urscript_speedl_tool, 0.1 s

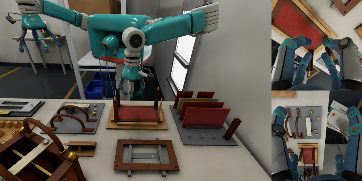R -420 145 586, 0 100 0, 71 0 71, 126, tips 0 -73 123, 72 0 123, 0 72 123, -72 0 123. L -9 290 446, -2 100 -1, 0 -1 -100, 32, tips 0 23 123, 22 0 123, 0 -22 123, -23 0 123. Base. Camera 1306, 1 53 85, 100 -3 0

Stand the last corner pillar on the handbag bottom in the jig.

speedl(in_tool([0.000, 0.000, 0.000, 0.00, 0.00, 0.00]), a=5) # right
rq_move(0) # right
set_thumb([0.000, 0.000, 0.000]) # right
set_index([0.000, 0.000, 0.000]) # right
set_middle([0.000, 0.000, 0.000]) # right
set_ring([0.000, 0.000, 0.000]) # right
speedl(in_tool([0.239, 0.035, -0.007, 0.00, 0.00, 0.00]), a=5) # left
rq_move(191) # left
set_thumb([0.000, 0.000, 0.000]) # left
set_index([0.000, 0.000, 0.000]) # left
set_middle([0.000, 0.000, 0.000]) # left
set_ring([0.000, 0.000, 0.000]) # left
set_base([0.000, 0.000, 0.00])
